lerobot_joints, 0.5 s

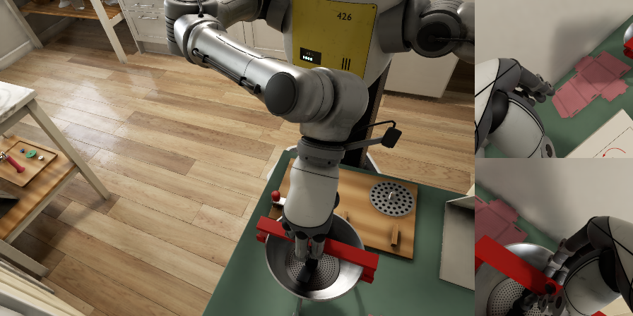R joints 107 14 -75 63 -108 76 -116, 641 217 195, 0 0 -100, 98 18 0, 19, tips 16 32 134, 25 67 135, 7 67 135, -11 47 60. L joints 7 90 40 122 94 -98 34, 449 504 338, 0 0 -100, -100 0 0, 104, tips 9 10 133, 25 -112 135, 6 -113 135, -11 -113 131. Torso joints 597. Base. Camera 860 300 676, -47 -46 -75, -57 81 -14
{"right_j1.pos": 107.1, "right_j2.pos": 13.5, "right_j3.pos": -75.2, "right_j4.pos": 62.8, "right_j5.pos": -107.6, "right_j6.pos": 75.8, "right_j7.pos": -115.8, "right_grip.pos": 18, "right_thumb_x.pos": 15.5, "right_thumb_y.pos": 32.0, "right_thumb_z.pos": 134.0, "right_index_x.pos": 25.5, "right_index_y.pos": 66.7, "right_index_z.pos": 135.4, "right_middle_x.pos": 6.9, "right_middle_y.pos": 66.6, "right_middle_z.pos": 135.2, "right_ring_x.pos": -10.7, "right_ring_y.pos": 46.8, "right_ring_z.pos": 60.2, "left_j1.pos": 7.1, "left_j2.pos": 90.0, "left_j3.pos": 39.6, "left_j4.pos": 122.4, "left_j5.pos": 94.0, "left_j6.pos": -98.5, "left_j7.pos": 34.3, "left_grip.pos": 100, "left_thumb_x.pos": 8.8, "left_thumb_y.pos": 9.9, "left_thumb_z.pos": 133.1, "left_index_x.pos": 24.9, "left_index_y.pos": -112.5, "left_index_z.pos": 134.8, "left_middle_x.pos": 6.5, "left_middle_y.pos": -112.6, "left_middle_z.pos": 135.3, "left_ring_x.pos": -11.4, "left_ring_y.pos": -113.3, "left_ring_z.pos": 131.3, "t1.pos": 597.2, "forward.pos": 0.0, "left.pos": 0.0, "turn_left.pos": 0.0}

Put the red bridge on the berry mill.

{"right_j1.pos": 105.7, "right_j2.pos": 13.1, "right_j3.pos": -75.4, "right_j4.pos": 64.5, "right_j5.pos": -110.5, "right_j6.pos": 75.9, "right_j7.pos": -113.0, "right_grip.pos": 4, "right_thumb_x.pos": 17.2, "right_thumb_y.pos": 52.6, "right_thumb_z.pos": 127.5, "right_index_x.pos": 23.6, "right_index_y.pos": 55.1, "right_index_z.pos": 131.5, "right_middle_x.pos": 5.8, "right_middle_y.pos": 56.1, "right_middle_z.pos": 130.2, "right_ring_x.pos": -10.7, "right_ring_y.pos": 46.9, "right_ring_z.pos": 60.2, "left_j1.pos": 7.1, "left_j2.pos": 90.1, "left_j3.pos": 39.6, "left_j4.pos": 122.3, "left_j5.pos": 94.0, "left_j6.pos": -98.5, "left_j7.pos": 34.3, "left_grip.pos": 100, "left_thumb_x.pos": 8.8, "left_thumb_y.pos": 9.9, "left_thumb_z.pos": 133.1, "left_index_x.pos": 24.9, "left_index_y.pos": -112.5, "left_index_z.pos": 134.8, "left_middle_x.pos": 6.5, "left_middle_y.pos": -112.6, "left_middle_z.pos": 135.3, "left_ring_x.pos": -11.4, "left_ring_y.pos": -113.3, "left_ring_z.pos": 131.3, "t1.pos": 596.8, "forward.pos": 0.1, "left.pos": 0.2, "turn_left.pos": 0.0}
